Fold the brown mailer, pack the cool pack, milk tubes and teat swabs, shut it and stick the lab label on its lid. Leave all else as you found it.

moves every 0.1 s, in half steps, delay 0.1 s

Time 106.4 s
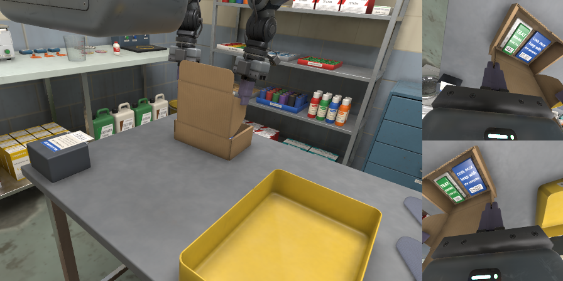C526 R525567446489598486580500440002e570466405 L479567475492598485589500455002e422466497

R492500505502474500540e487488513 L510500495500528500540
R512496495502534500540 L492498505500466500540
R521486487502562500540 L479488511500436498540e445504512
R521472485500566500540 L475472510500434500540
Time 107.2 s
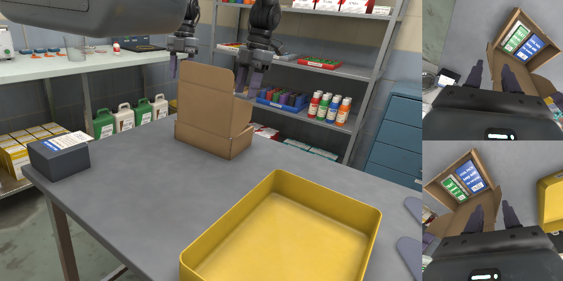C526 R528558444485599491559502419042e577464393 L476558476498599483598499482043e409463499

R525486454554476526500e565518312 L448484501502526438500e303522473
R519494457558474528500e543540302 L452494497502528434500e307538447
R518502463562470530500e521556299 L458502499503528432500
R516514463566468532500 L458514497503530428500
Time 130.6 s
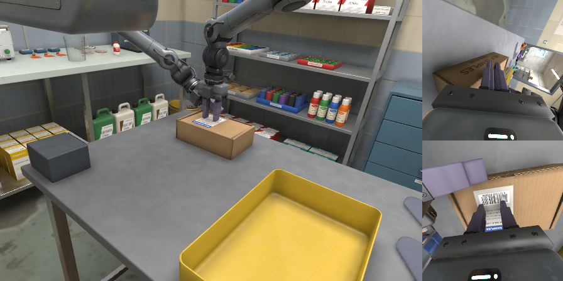C526 R506594479499600499584500446034e541488427 L514593493573549453541413472005e403512499

hold
hold
hold
hold
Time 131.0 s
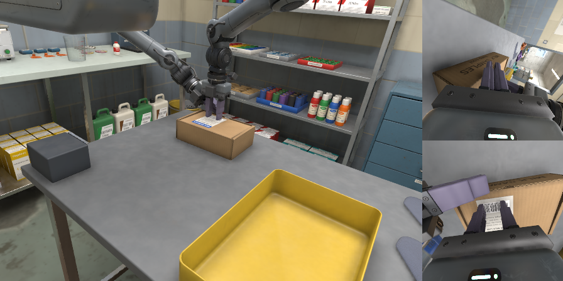C526 R507594481500600500584500446034e541488427 L514593493573549453541413472006e403512499

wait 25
R496506494
hold
hold
hold
hold
hold
hold
hold
hold
hold
hold
hold
hold
hold
hold
hold
hold
hold
hold
hold
R500508496 L487538483
R502508498 L491528487501500508500
R504510500 L493518491
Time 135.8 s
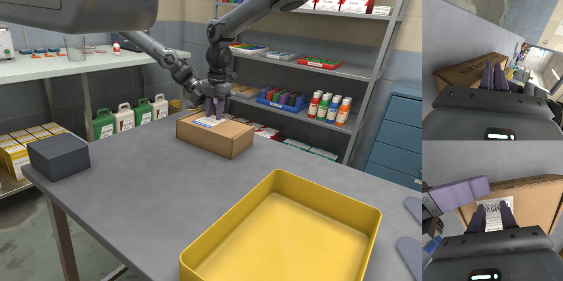C526 R507594481500600500584500446034e541488427 L514592492573549453541413473008e404512499

R506510502 L494512496
Re496498504 L494512498
R504510502 L494512498
L494512498502500502500
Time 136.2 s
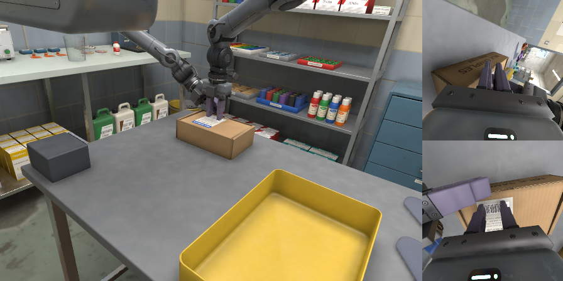C526 R508594482499600499584500446034e540487428 L514592492572551453543414472011e404511499

hold
R502506500
R504490502 L494508502
R504470500502500498526 L494502506
R504452494 L491494511
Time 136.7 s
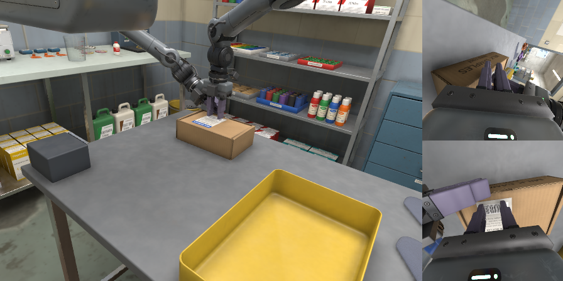C526 R508593482500600500584500446034e541487428 L514592492572551453543414472012e404511499

R509448481 L485486517
R525448452 L470474526502500502500
R541450421 L452466535
R553450397 L435462536502500502500
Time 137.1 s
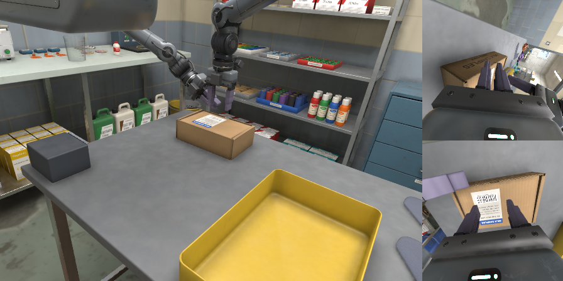C526 R514580472501600501584500446060e552477418 L507586499572553454544415471013e398505502

R558452388e583458403 L426462529
R558458386 L423462519
R551464395 L419460507498502500540
R540476418 L409454486498502500540
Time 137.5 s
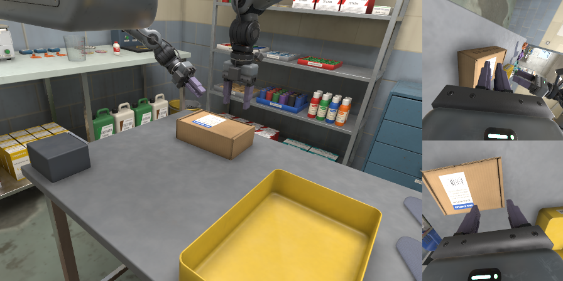C526 R525570448500600501584500446060e568470396 L491577503571553454545415471013e381497505

R526486446 L404450468500500500540e392452493
R512494473 L414458462500500500540
L436470466498502500540
R502500500 L467484480498502500539
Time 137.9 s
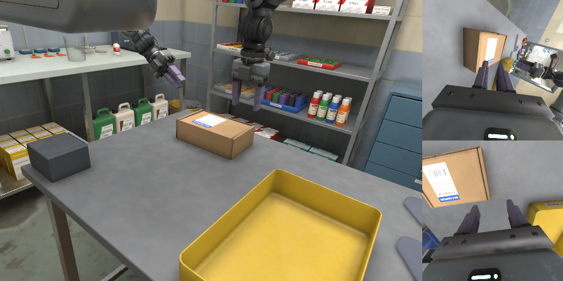C526 R529568440500600501584500446060e571469388 L472568496571553454545415471036e361489503

hold
hold
L502500500500500500500
hold
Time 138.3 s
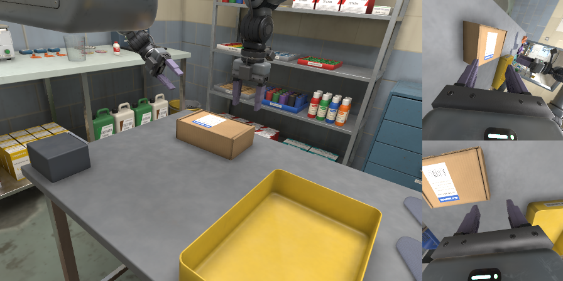C526 R529568440500600500584500446060e571469389 L471568496571553454545415471060e360489503

hold
hold
hold
hold
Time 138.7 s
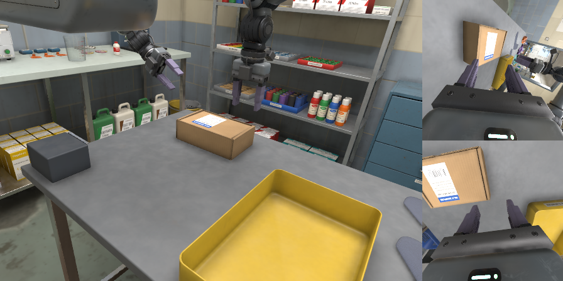C526 R529568440500600500584500446060e571469389 L471567496571553454545415471060e360489503

hold
hold
hold
hold
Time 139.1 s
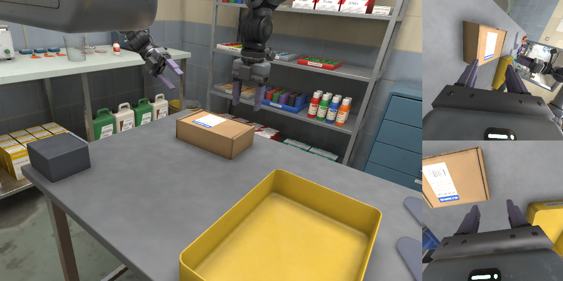C526 R529568440500600500584500446060e571469389 L471567496571553454545415471060e360489503

done
